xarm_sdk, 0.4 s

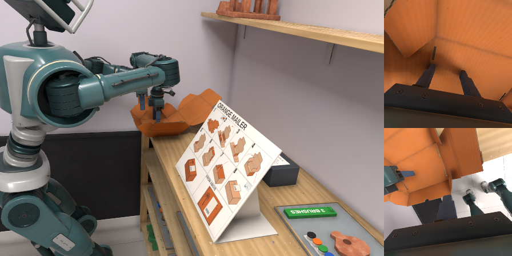R 421 121 970, 13 11 -98, -35 -92 -15, 0. L 569 280 835, 0 0 -100, -22 -98 0, 59. Base. Camera -115 -1083 1408, 51 77 -37, 85 -53 8
right.set_servo_cartesian([421.2, 121.0, 969.9, -171.2, -4.8, -21.6])
right.set_gripper_position(0)
left.set_servo_cartesian([569.2, 279.9, 835.0, -180.0, -0.1, -12.6])
left.set_gripper_position(457)
base.move(0.0, 0.0, 0.0)

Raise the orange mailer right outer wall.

right.set_servo_cartesian([463.0, 67.1, 972.0, -177.1, 0.6, -18.8])
right.set_gripper_position(356)
left.set_servo_cartesian([553.5, 224.0, 825.0, -179.8, 0.4, -12.9])
left.set_gripper_position(464)
base.move(0.1, -0.1, 0.0)
